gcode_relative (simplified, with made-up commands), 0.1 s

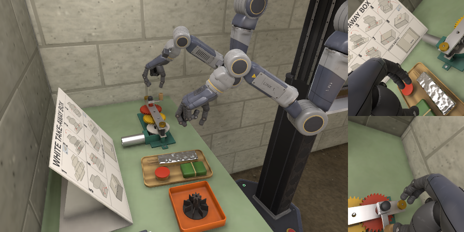R 450 -335 187, 0 0 -100, 69 -73 0, 42, tips 15 19 125, 24 75 126, 7 76 125, -10 40 66, -22 39 60. L 458 5 183, 0 0 -100, -89 46 0, 40, tips 16 -19 124, 24 -74 125, 6 -74 125, -10 -40 66, -21 -39 60. Base. Camera 821 571 601, -39 -76 -51, -89 45 1

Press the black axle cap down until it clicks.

T1 G91 G1 X-15.4 Y-0.7 Z13.2 A0.0 B0.0 C0.0 S44.8
T2 G91 G1 X0.0 Y0.0 Z0.0 A0.0 B0.0 C0.0 S39.3
